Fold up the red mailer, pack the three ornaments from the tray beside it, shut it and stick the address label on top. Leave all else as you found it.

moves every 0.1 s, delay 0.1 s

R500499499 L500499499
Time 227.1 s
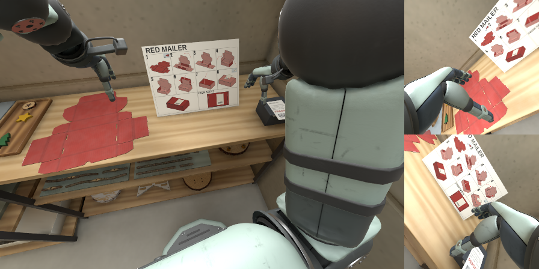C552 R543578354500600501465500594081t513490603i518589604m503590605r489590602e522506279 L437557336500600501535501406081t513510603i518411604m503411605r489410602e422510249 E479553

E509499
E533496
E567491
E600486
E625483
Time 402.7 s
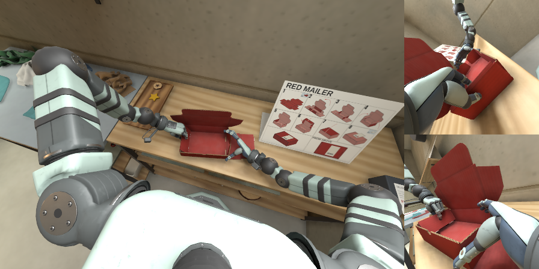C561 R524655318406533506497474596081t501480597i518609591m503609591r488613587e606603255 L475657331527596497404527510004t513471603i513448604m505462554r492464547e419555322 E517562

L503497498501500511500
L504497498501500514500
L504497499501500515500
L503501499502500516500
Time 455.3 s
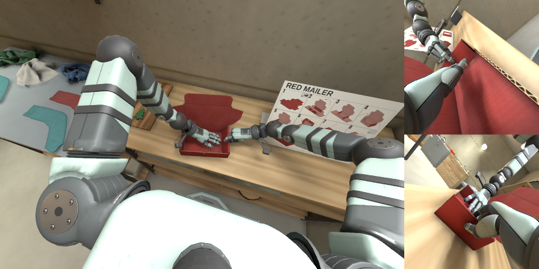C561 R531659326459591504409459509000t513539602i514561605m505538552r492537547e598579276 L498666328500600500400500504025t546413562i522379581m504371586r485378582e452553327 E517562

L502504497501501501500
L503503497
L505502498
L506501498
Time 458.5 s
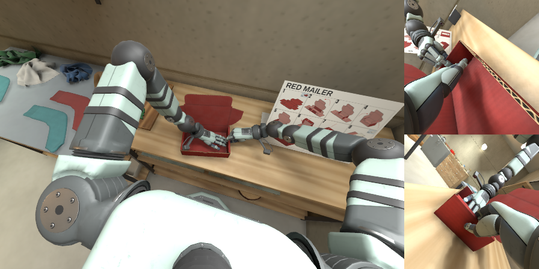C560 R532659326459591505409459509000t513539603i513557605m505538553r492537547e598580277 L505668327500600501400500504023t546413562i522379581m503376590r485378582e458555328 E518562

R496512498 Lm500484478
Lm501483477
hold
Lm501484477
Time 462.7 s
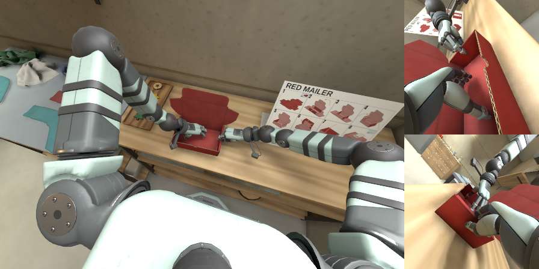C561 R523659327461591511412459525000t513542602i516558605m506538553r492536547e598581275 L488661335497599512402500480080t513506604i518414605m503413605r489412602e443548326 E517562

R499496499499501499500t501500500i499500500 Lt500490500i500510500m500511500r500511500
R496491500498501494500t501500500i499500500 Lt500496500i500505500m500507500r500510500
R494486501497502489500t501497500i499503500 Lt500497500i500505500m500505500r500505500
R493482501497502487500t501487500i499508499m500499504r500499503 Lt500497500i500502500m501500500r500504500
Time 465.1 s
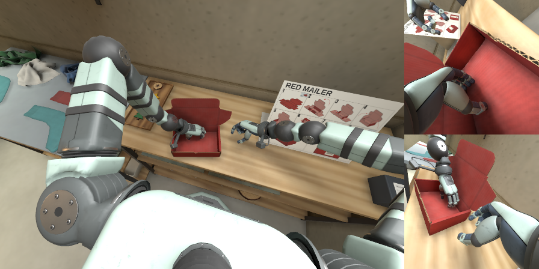C560 R535641324459590488454491588023t513515604i513564605m505537562r492534555e609566265 L489666337499599513401501485050t513493604i517432605m503429605r489429602e444553328 E517562

R501499501 L497509502i500495501 B499501500
R501500503 L498510503i500494501 B497501500
R501500505 L498510505t499498500 B495501500
R501500506 L498510506i500493500 B494501499
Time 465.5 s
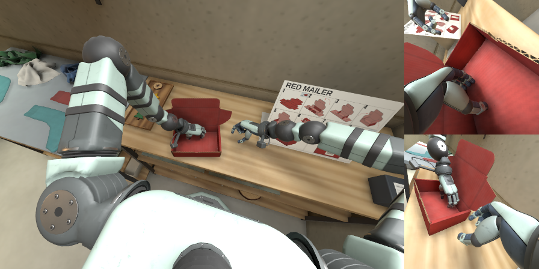C560 R535641325459590488454491588023t513515604i513564605m505537562r492534555e609565265 L489666337499599512401501485050t513493604i518432605m503429605r489429602e444553328 E517562

R503500508 L499510507i500493500 B492502499
R504500510 L501510509i500493500 B491503498
R504500510 L501510510i500492500 B489503498
R504499511 L501510511t498499501 B488503498
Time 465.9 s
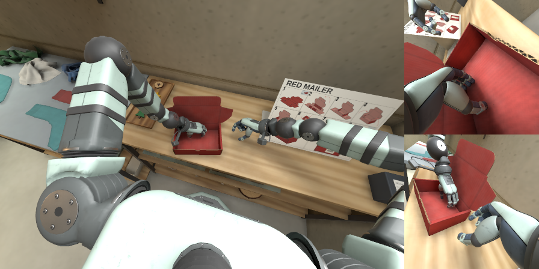C560 R537641328459590488454491588023t513515604i513564605m505537562r492534555e608565266 L490666340499599512401501485049t513492604i518431605m503429605r489429602e445553328 E517562

R505500512500499500500 L502510512500499502500 B487503498
R506500514 L503510513 B486503498
R506500515 L504510514i500492500 B485504498
R506500515 L504510514t498500500 B484504497
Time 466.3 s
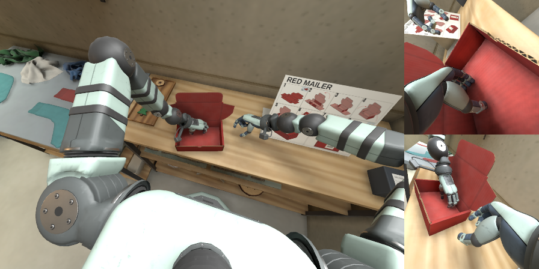C560 R539641333459590487453491588023t513515604i513564605m505537562r492534555e607565268 L492666345499599512401500484049t513491605i518431605m503429605r489429602e447554328 E517562

R505500515 L503510514 B484504497
R505500515499499500500 L503510514500499501500 B484504498
R507500515 L504510514t498501500i501491500 B484504498
R506501516 L504510515 B484504497
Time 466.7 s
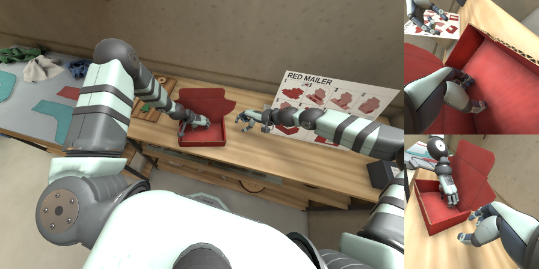C560 R542641339459590487453491588023t513515604i513564605m505537562r492534555e605566271 L495666351498599512401500484049t513491605i517430605m503429605r489429602e449555329 E518562

R506501515 L503510514500499501500 B484504497
R506500514 L504510513t498502500 B484504498
R506500514501499500500 L504510512 B485504498
R505500513 L503510511 B486504498
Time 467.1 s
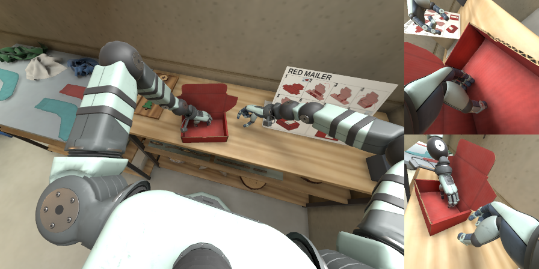C560 R545641345459590486452492587023t513515604i513564605m505537562r492534555e602566274 L498666357498599512402501483049t513491605i518430605m503429605r489429602e451556329 E517562

R504500512 L502510510i501491500 B488503498
R504500511 L501510509500499501500t498503499 B489502498
R504500510 L501510507 B490502498
R503501508 L501510506t497504499 B491502499
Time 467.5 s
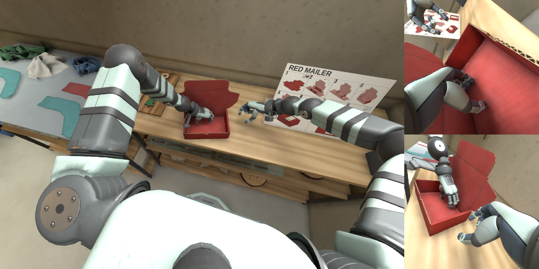C560 R547641350459590487451491587023t513515604i513564605m505537562r492534555e600567276 L500666361499599512402501482049t513490605i517430605m503429605r489429602e453558329 E518562

R502500506 L501510504t499502500 B493502499
R502500504 L500510503t501499500 B495502499
R502500503 L500510501t502498501i501492501 B497501499
R501501502
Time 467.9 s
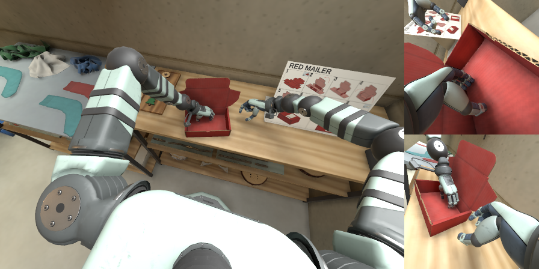C560 R548641352459590487451491587023t513515604i513564605m505537562r492534555e599568278 L501666364500599513402502482052t511493604i517428605m503429605r489429602e453560329 E518562

Lt502498501
Li501489499
Lt502492500i500498500m500502500
Lt502482498i500505499m500505499
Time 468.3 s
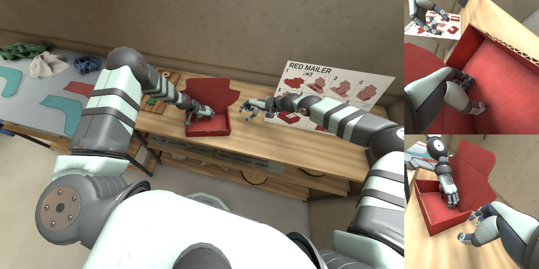C560 R548641353459590487451491587023t513515604i513564605m505537562r492534555e598568278 L501666364500599513402502482052t511493605i518429606m503429605r489429602e453560329 E517562

Lt503472495i500512499m500508499
Li500513498
Lt502488498i500511499m500502500
Lt499516503i501500500m500498501r500504500
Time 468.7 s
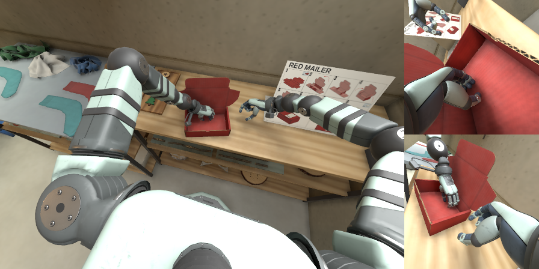C561 R548641352459590487451491587023t513515604i513564605m505537562r492534555e598568277 L502666364500599513402502482021t514469601i517435605m504436604r489429602e453560329 E517562

Lt499523504i501495501m500494501r500501500
Lt499520502i501493501m500494501r500499500
L499500500500500500500t500519501i500493501
L500500500t500518501i500493501
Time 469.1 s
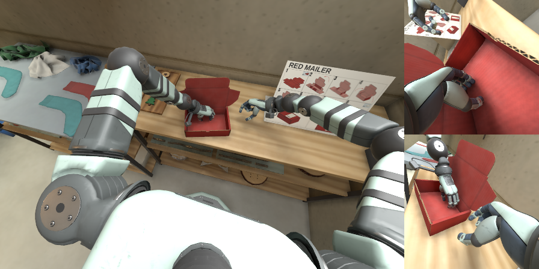C561 R548641352459590487451491587023t513515604i513564605m505537562r492534555e598568277 L502666364500599513402502482038t512482604i518432605m503431605r489430602e453560329 E518562

R499499500 Lt501514500m500499500
Re500502500 L499500498t500509500i500501500e500502500
Re500505499 Le499504499
Re500507499 Lt500503500i500503499e499504498
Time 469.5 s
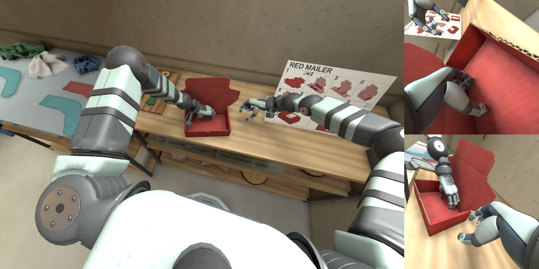C561 R548640352459590487452491587023t513515604i513564605m505537562r492534555e598567276 L502664363500599513402502482057t512498604i518427606m503430605r489429602e452558328 E517562

Re501508499 Lt500499500e499504498
Re500508499 Lt500498500e498504498
Re500508499 Lt500497500e498505497
Re500509498 Lt500496500e498506496
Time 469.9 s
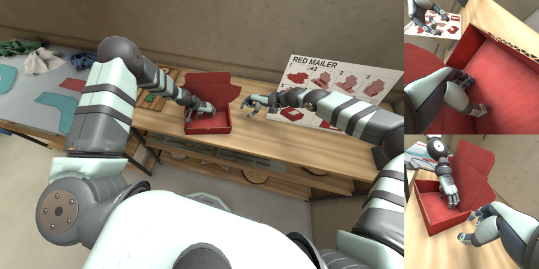C561 R548633352459590487452491587023t513515604i513564605m505537562r492534555e599562275 L502658363500599513402502482057t512499604i518430605m503429605r489429602e452552327 E517562

Re500511498 Lt500495500e498507496
R500500498e500511498 L499500500t501494500e498507496
Re499509499 Lt501494500e498507497
R500500499e499507500 Lt501494500e498506498
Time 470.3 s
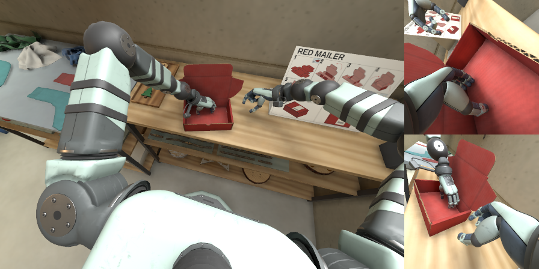C561 R548624352459590487452491587023t513515604i513564605m505537562r492534555e600557274 L502649364500599513402502482053t513495604i518430605m503429605r489429602e451544325 E517562

Re498506501 L500501499t500494501e499506499
hold
Lt500496501
Lt500496500
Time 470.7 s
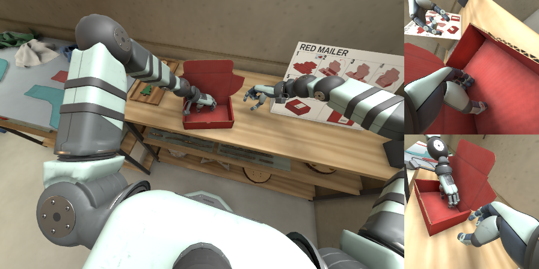C561 R548621352459590487452491587023t513515604i513564605m505537562r492534555e600556273 L502645364500599513402502482050t512492605i518430605m503429605r489429602e450542324 E518562

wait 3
E497491
E491475
E487462
E488465
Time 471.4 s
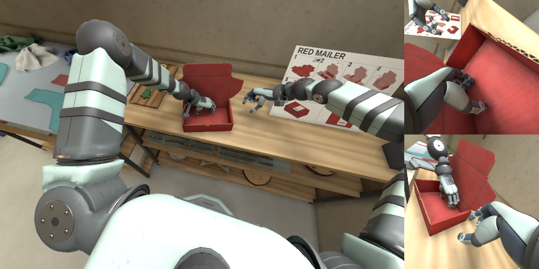C559 R547622352459590486451491586023t513515604i513564605m505537562r492534555e599556274 L500646363500599513402502481050t512492605i518430605m503429605r489429602e449543323 E517560

hold
R500500499
Lt501496499
hold
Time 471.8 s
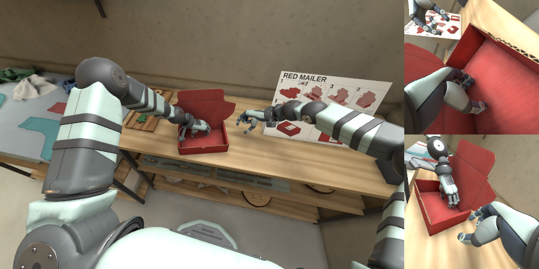C552 R542624352460590485447491584023t513515604i513564605m505537562r492534555e598558276 L495648361499599513403502477050t512492605i518430605m503429605r489429602e446545319 E515553

hold
Lt501497500
Lt501498500
L500502499
L500504499t501498501
L500507499t501498501
L500509499t501498501
hold
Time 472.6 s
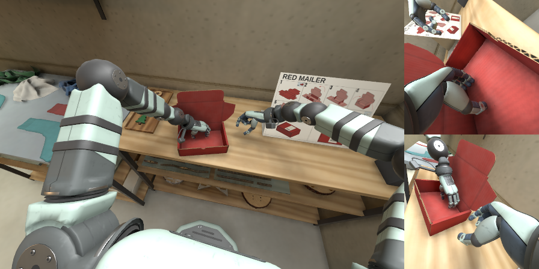C552 R542624352460590485447491584023t513515604i513564605m505537562r492534555e598559276 L495648362499599513403502477050t512492604i518430605m503429605r489429602e446545319 E514553

hold
hold
Rt500499501i500502501m500500502
Rt500492501i501509501m500499511r500499507 Lt502495501
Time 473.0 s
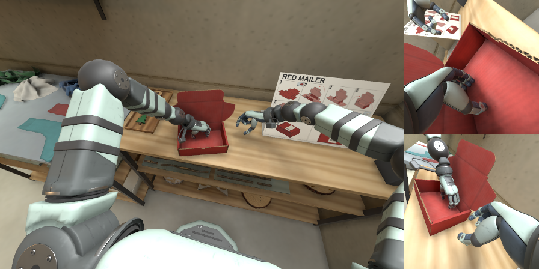C552 R542624352459590485447491584023t513515604i513564605m505536562r492534555e597559277 L496648362499599513403502477051t512493604i518430605m503429605r489429602e446545320 E514553

Rt500483501i503517501m499512531r499502525 Li500500501
Rt500478499i502518499m498539540r498526544
Rt500481497i504516497m499552530r497549540 L497510499t502495500
Rt500489498m500536514r499550522
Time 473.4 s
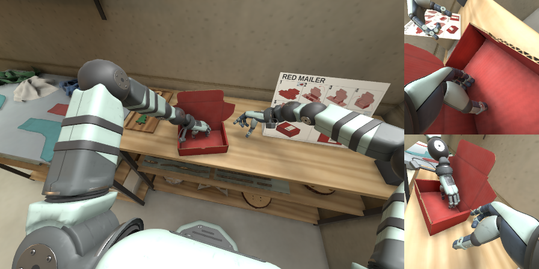C552 R542624353459590485447491584060t513497605i515582606m503557600r490543591e597559277 L496648362499599513403502477051t512493605i518430606m503429605r489429602e446545320 E514553

Rm500521501r500535504
Rm500509499r500516498 Lt503495500
Rt500501500i500502499m500501499r500503499 Li500500499
R501500506499502502500t500504501i500498500m500494500r500495499 L497503497500498500500
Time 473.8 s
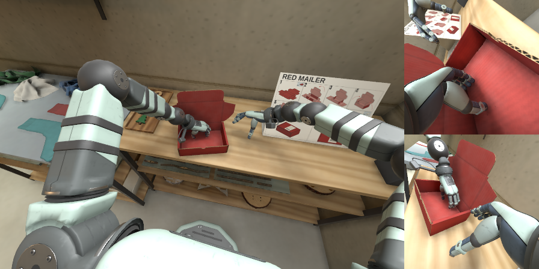C552 R542624353459590485447491584081t513489603i517585605m503588605r490588602e598559277 L496648362499599513403502477051t512493605i518429606m503429605r489429602e446545320 E514553

R503500513497506506500t500507501i500495500m500490500r500491500 L496494494499496500500t503494500
R505499517495508508500t500509501i500493499m500489500r500490500 L497492487499491500500
R506497517495509508500t500511501i500495499m500489500r500489500 L495494480500486501500t500501500
R505497516496509508500t500511500m500489500r500489500 L494499476500484502500t498504500
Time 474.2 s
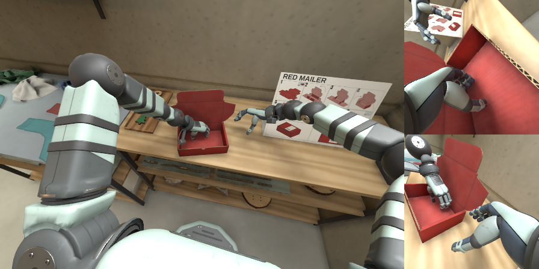C552 R543624357451585484455491589067t513498604i517577607m503577605r490578602e597562277 L494647357497599512405501468046t515487605i518430605m503429605r489429602e445541317 E514553

R505498517496509509500t500512500i500496499m500489500r500489500 L494504479499485502500
R505500518495509509500t500511500i500493500m500495500r500495500 L497509486499490501500
R505500518495508509500t500505500i500490500m500495500r500495500 L499513494
R505500518496508509500t500504500i501495500m500498500 L499511498500499500500i500500501
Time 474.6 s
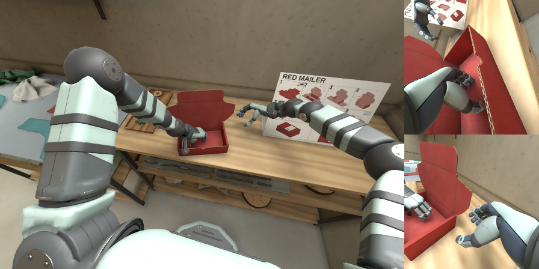C552 R545623365438577486468492594045t513511605i517571606m504566605r490567602e594567280 L493648351494599510413499451049t513491605i517431604m503429605r489429602e447538316 E514553

R505500518496509509500t500503500i501497500 L497511498i501498501
R505500519495509508500t500501500i500499500
R505500520495509508500t500509499i500493499m500497499 L497511498498500502500i501497501
R503500520495509508500t500501500i500498500m500499500 Li501496501
